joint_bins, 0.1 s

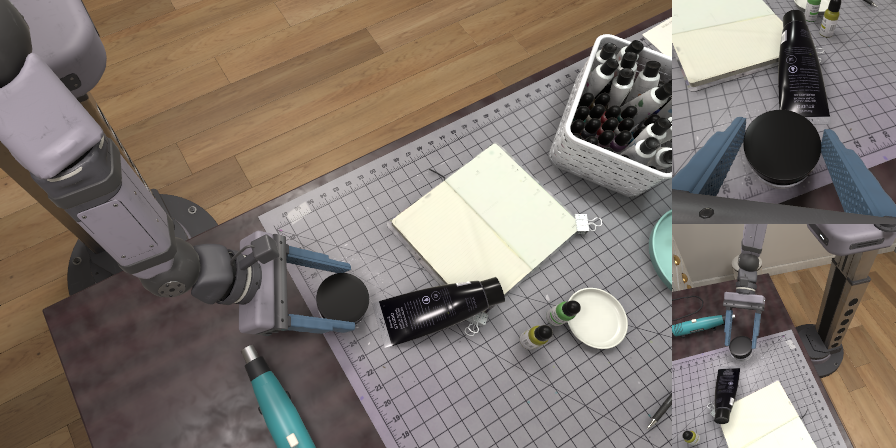R joints -19 61 100 120 40 22, 540 322 61, 34 70 -63, 90 -44 -1, 80. Torso joints 843. Camera 704 182 827, -32 23 -92, 49 87 4

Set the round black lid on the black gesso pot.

128 130 127 129 128 127 135 128
